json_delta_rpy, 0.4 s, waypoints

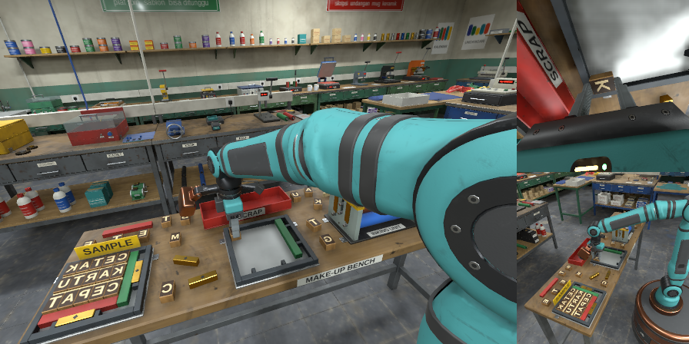R 623 50 41, -1 0 -100, -99 16 1, 41. Camera 71 209 498, 82 -37 -43, -43 -90 -5

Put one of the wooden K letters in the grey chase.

{"arm": {"position": {"x": 2.1, "y": 1.0, "z": -3.3}, "grip": 0.30}}
